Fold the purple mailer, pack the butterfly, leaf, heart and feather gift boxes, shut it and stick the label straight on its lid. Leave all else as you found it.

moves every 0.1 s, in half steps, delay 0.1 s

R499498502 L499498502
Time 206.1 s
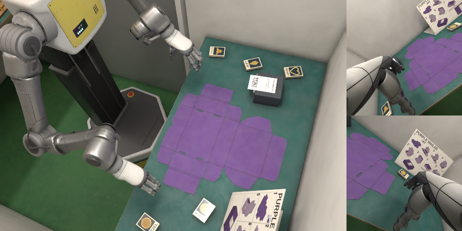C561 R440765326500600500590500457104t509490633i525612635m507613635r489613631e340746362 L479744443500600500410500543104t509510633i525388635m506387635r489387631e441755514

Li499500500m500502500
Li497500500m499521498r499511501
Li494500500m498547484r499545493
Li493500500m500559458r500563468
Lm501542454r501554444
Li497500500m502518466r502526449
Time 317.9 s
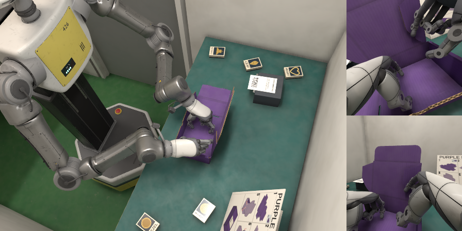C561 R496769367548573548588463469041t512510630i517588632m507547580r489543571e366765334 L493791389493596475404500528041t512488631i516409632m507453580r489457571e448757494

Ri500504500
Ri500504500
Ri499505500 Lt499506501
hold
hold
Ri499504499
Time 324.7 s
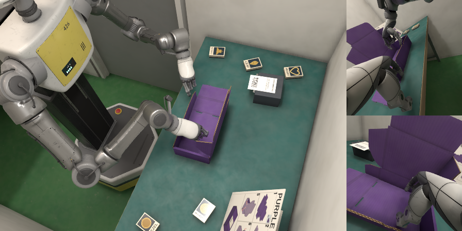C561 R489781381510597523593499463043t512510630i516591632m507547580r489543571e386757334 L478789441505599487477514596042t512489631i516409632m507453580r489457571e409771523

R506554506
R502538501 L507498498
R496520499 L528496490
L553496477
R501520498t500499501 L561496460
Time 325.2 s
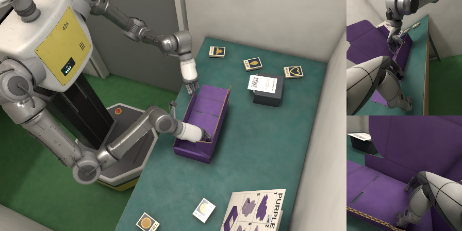C561 R490792382510597524593499464042t513512629i516591632m507547580r489543571e385759337 L482790440505599487477514596042t512489631i516409632m507453580r489457571e413771522

L550494447
L532494437
Rt500499501 L515496431e525504441
L495496429
Rt500499501 L477498432
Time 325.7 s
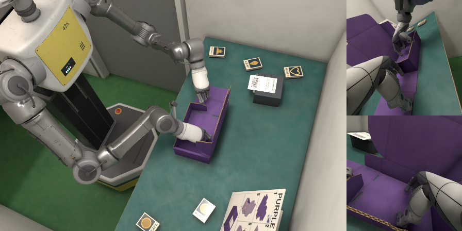C561 R491792382509597524593500464042t512511630i516591632m507547580r489543571e386759337 L493789424504599487477513596042t512489631i516409632m507453580r489457571e425770506

Rt500499501 L459500445
Rt500499501 L446502458
Rt500499501 L450502474
L464500487
Rt499499501 L483500495
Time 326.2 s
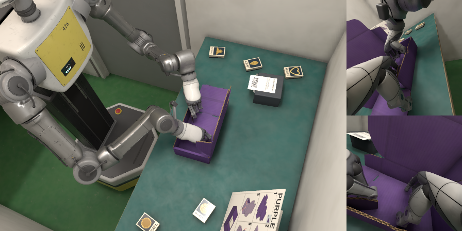C561 R491792382509597524593500464042t512511630i516591632m507547580r489543571e386759337 L483789412505599487477514596042t512489631i516409632m507453580r489457571e420773501

L497502501
L531500516
Rt500499501 L564496537e539482514
L573488554e542478526
L567480561e540476533
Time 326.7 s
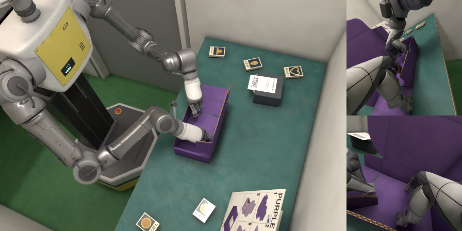C561 R491792382509597524593500464042t512511631i516591632m507547580r489543571e386759337 L490789417505599487477513596042t512489631i516409632m507453580r489457571e425770504

L566462550e549472526
L569446534e559466512
L569442526e564462503
Rt499498500 L571448520
L570466509
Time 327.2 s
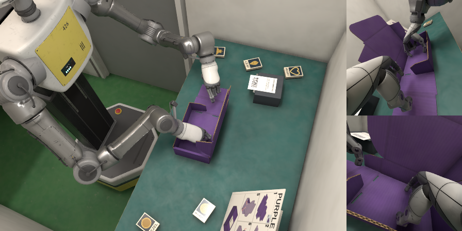C561 R491792382509597524593500464042t512511631i516591632m507547580r489543571e386759337 L508777428505599487477514596042t512489631i516409632m507453580r489457571e440761508

L568484496
L567496487
L560502483
L537502489
hold
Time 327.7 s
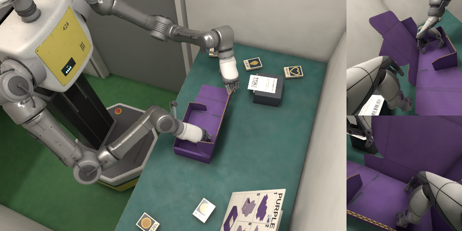C561 R491792382509597524593500464043t512510630i516591632m507547580r489543571e386759337 L524774427504599487477513596042t512489631i516409632m507453580r489457571e450754503

hold
hold
L501500498
L501502498
L501516498
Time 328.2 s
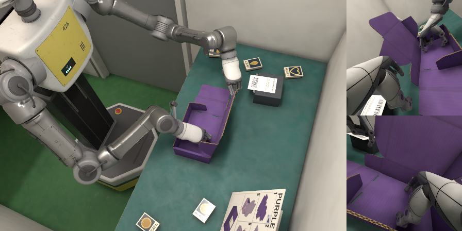C561 R491792382509597524593500464043t512511630i516591632m507547580r489543571e386759337 L526774426505599487477514596042t512489631i517410632m507453580r489457571e451754503

L500534500
L496556499502498501500
L488566498
L465544506
Rt500499501 L441516513e452532520
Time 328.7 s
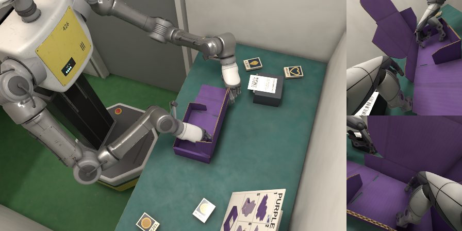C561 R491792382509597524593500464043t512510630i516591632m507547580r489543571e386759337 L524786426505599488476513596042t512489631i516409632m507453580r489457571e446758503

L429498505e448532517
L428496490e453530508
L436498470i501501500
L445498455
L460498441i501501500
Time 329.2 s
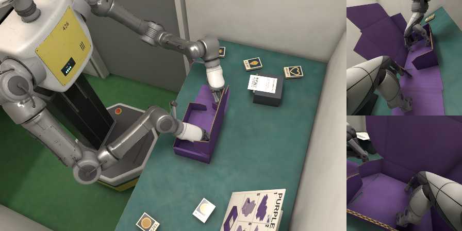C561 R491792382509597524593500464042t512511631i516591632m507547580r489543571e386759337 L507786424505599488476513596042t512489631i516409632m507453580r489457571e434766504

L477500432
L497502430
L513502433
L522502448
L523500465i500499500
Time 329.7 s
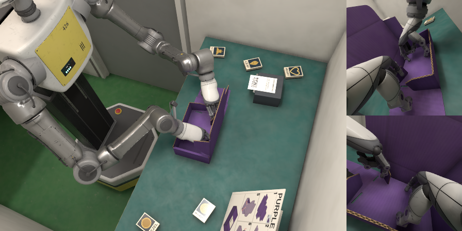C561 R491792382509597524593500464042t512511631i516591632m507547580r489543571e386759337 L504787408505599488476513596041t512489631i517410632m507453580r489457571e437765494

L514500483
L504500499
Rt499498501 L487500536
L472498575t500499499i499501499e466518556
L483498600499500502500t500497500i500503500e470512568
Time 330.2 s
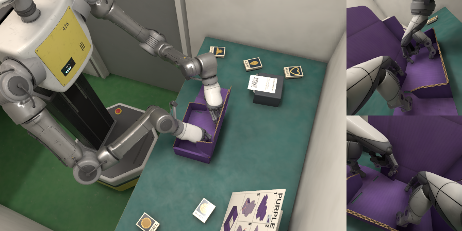C561 R491792382509597524593500464042t512511631i516591632m507547580r489543571e386759337 L506787406505599488476513596042t512489631i517409632m507453580r489457571e438764493

L509498605498498506500t500491499i500508499m500500498r500500498
L530500604499496510500t501481497i502518497m500500496r500500497
L542502601500494513500t500502499i500498499m500500501r500500501
L540514586500494513500t499505496i499495496m500500502r500500502
L531528568501496511500t499508497i499494495
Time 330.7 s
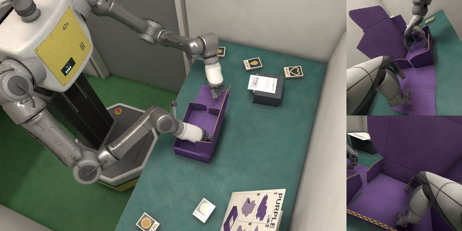C561 R491792382509597524593500464042t512511631i516591632m507547580r489543571e386759337 L510787435499599487472513595028t514480629i517418630m507453579r489457570e436763513

L517524539t501500495
L506510514t501497496i500504497
hold
Lt500498498i500502499
Lt500498501i500500499
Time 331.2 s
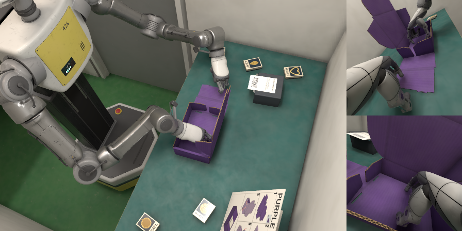C561 R491792382509597524593500464042t512511631i516591632m507547580r489543571e386759337 L513791443496599487471512595030t514482623i516418624m507453580r489457571e436762515

Rt499497500 Lt500494501i501507498m500500498r500500498
L501500496t500501500i500500499m500500501r500501500
Lt500499500i500501500m500500501r500500501
L499500496t500501499i499496501m500500501r500500501
hold
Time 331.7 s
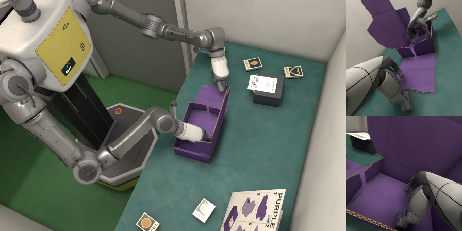C561 R491792382509597524593500464043t512510630i516591632m507547580r489543571e386759337 L513791442496599487471511595027t515480623i517420623m507453581r489457571e436762515

Rt500498501
hold
Rt500499501 L499506497
L497522491e494510486
L495528484
L494516479
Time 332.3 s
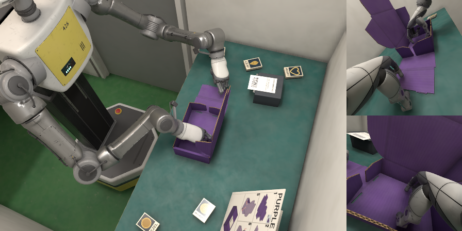C561 R491792382509597524593500464043t512511630i516591632m507547580r489543571e386759337 L512794441496599487471511595028t515480622i516419623m507453580r489457571e435763513

L495506482
L496506486
L496502492
L495496494
L495488494t501496501
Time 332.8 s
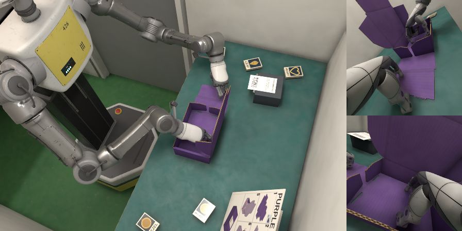C561 R491792382509597524593500464042t512511630i516591632m507547580r489543571e386759337 L512794438496599487471511595031t514483622i516419623m507453580r489457571e436763511

L495482494
L498482499497498501500t501494500
L501488509495498503500t501493499
L504500514493500502500
L504512514491500503500t501495499
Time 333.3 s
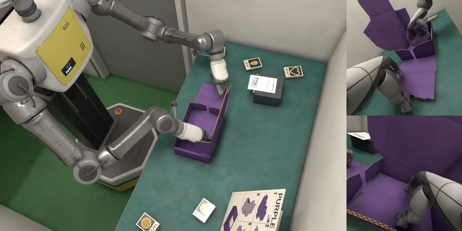C561 R491792382509597524593500464043t512511630i516591632m507547580r489543571e386759337 L512791439495599485470513595027t515479623i516419623m507453580r489457571e436763513

L502516507489500503500t500499500
Rt499498501 L499514497489500503500t500502500
L497508491492500504500t499503500
L495498488495500503500
L495490488496500501500t500502500
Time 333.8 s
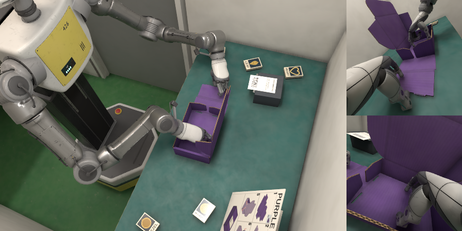C561 R491792382509597524593500464043t512511630i516591632m507547580r489543571e386759337 L512793439492597477470520593028t515480622i516419623m507453580r489457571e435764513

L495480488493500502500
L495468488492498504500t500498500
L494458486491498503500
Rt500499501 L490450480488500505500t501495500
L489444474488500505500t501493500
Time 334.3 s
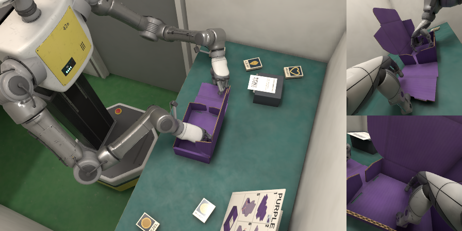C561 R491792382509597524593500464043t512510630i516591632m507547580r489543571e386759337 L512786437491595470469526592033t514485622i516419623m507453580r489457571e435763513

L489452474491500503500t501492500e503502484
L493476483493500502500t501492500
L497494491t501491499
hold
Lt501492499
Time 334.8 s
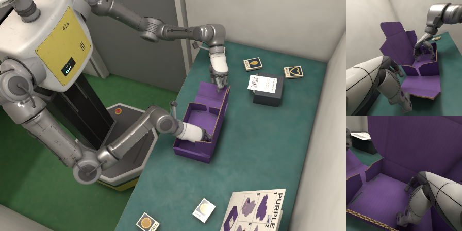C561 R491792382509597524593500464042t512511631i516591632m507547580r489543571e386759337 L510778433489593465469531590029t514481622i516419623m507453580r489457571e436763511

hold
hold
hold
Lt501496500
L498498493
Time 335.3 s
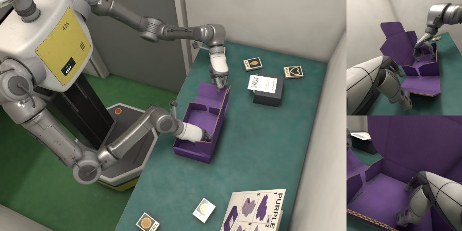C561 R491792382509597524593500464042t512511631i516591632m507547580r489543571e386759337 L510778433488593464469531590026t515478622i516419623m507453580r489457571e436763511

Rt499498501 L494478479t500497500
L487460462501496498500
L479454460495480490500t500498500
L471460466490464480500t500499500i500499500
Rt500498500 L470464474485454481500t500501500
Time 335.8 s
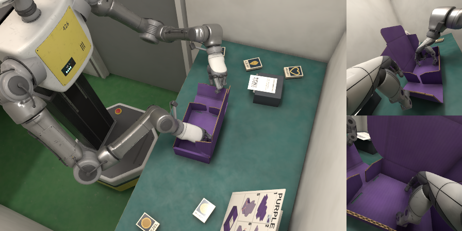C561 R491792382509597524593500464043t512510631i516591632m507547580r489543571e386759337 L508771428493593463465533588025t515477622i516419623m507453580r489457571e434765509

L476468478483448488500
L481474479484446499500t499505502i500498502e416538440
L483478480486448506500t500503501i500499500e434526450
L486484485487450515500t499505503i500497503e457516457
L489490488490452524500t499504503i500498502e477508461
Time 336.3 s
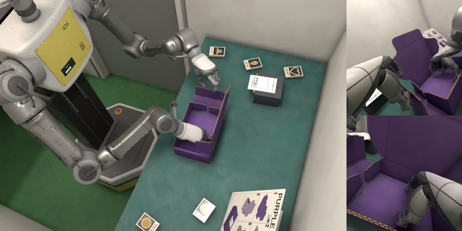C561 R491792382509597524593500464043t512510630i516591632m507547580r489543571e386759337 L503763422519587454433545559030t514481623i516416625m507453580r489457571e413776497

L493494489495456530500t499507504i500496504e500500466
L496498486498462533500t499505503i500499501e524492476
L500508479505474537500t498511504i500496504e557484493
L503514476510484541500t500503501i500499501e582472505
L503518476511492537500t499504501i500496503e580470506
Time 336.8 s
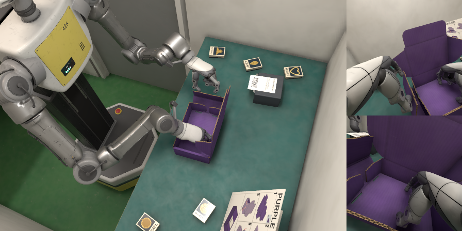C561 R491792382509597524593500464043t512511630i516591632m507547580r489543571e386759337 L501763419510590457407524529040t513488628i516412628m507453580r489457571e416775490

L501516475507494532500t499505500i500498502e561474500
L496514472500496519500t499504500e530486493
L491514468495498509500t499504500e510494501
L489514467495500503500e507496511
L490516472e503498505
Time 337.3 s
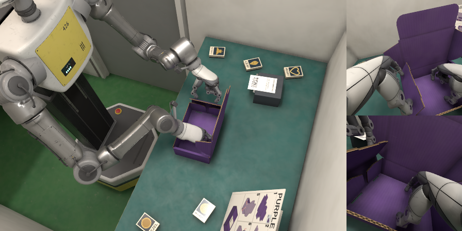C561 R491792382509597524593500464043t512510630i516591632m507547580r489543571e386759337 L500767411490591460403501525048t512495629i516409632m507453580r489457571e429770491

L491518476498500499500e495504494
L492520479
L493520481e494504498
L493522481e499500504
hold
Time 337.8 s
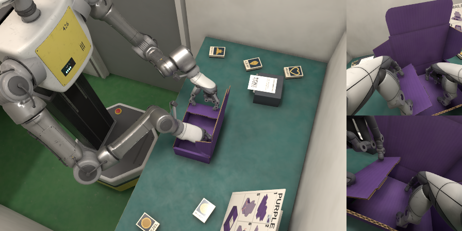C561 R491792382509597524593500464043t512510630i516591632m507547580r489543571e386759337 L498772405490591459403500525049t511496629i516409632m507453580r489457571e429770491

L499508496
hold
Rt499499501
hold
R497516501504502493500
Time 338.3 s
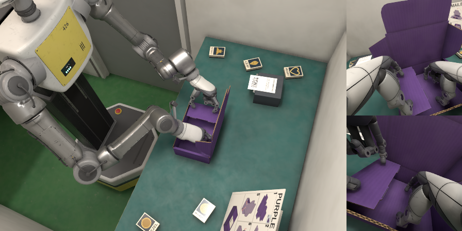C561 R491792382509597524593500464042t512511630i516591632m507547580r489543571e386759337 L498773404490591459403500525049t511496629i516409632m507453580r489457571e429770491

R499506504518502489500e473510494
R500494508529500486500
R499482510532500485500
R499462510528500486500
R499440510520500490500t500501499
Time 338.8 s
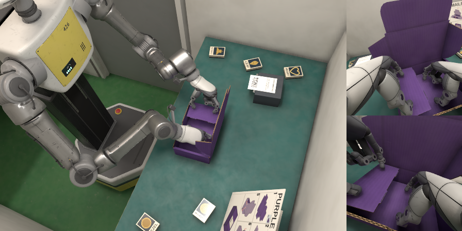C561 R491789384516589543593501463044t512510631i516591632m507547580r489543571e379761335 L498774404490591459403500525050t511497629i516409632m507453580r489457571e429770491

R504422514513500493500
R506418521
R511432537
R518466562e549492532
R520496565
